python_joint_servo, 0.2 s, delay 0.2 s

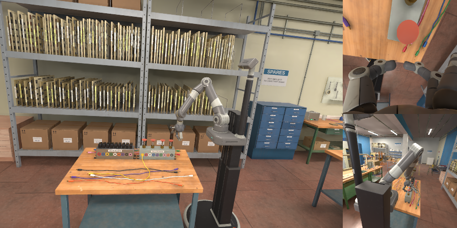R joints 72 36 55 133 132 -49 -56, 405 -177 213, -3 -12 -99, 15 -98 11, 16, tips 0 -21 158, 30 125 157, 0 19 160, -30 125 157. Torso joints 978. Base. Camera 830 1588 925, -18 -95 -24, -98 16 8
arm.servo_j([1.252, 0.620, 0.966, 2.323, 2.309, -0.849, -0.969])
arm.gripper.move(0.016)
arm.move_thumb(0.000, -0.021, 0.158)
arm.move_index(0.030, 0.125, 0.157)
arm.move_middle(0.000, 0.019, 0.160)
arm.move_ring(-0.030, 0.125, 0.157)
torso.move(0.978)
base.move(0.000, 0.000, 0.000)

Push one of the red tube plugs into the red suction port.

arm.servo_j([1.238, 0.757, 0.751, 2.299, 2.114, -0.713, -0.804])
arm.gripper.move(0.017)
arm.move_thumb(0.000, -0.022, 0.158)
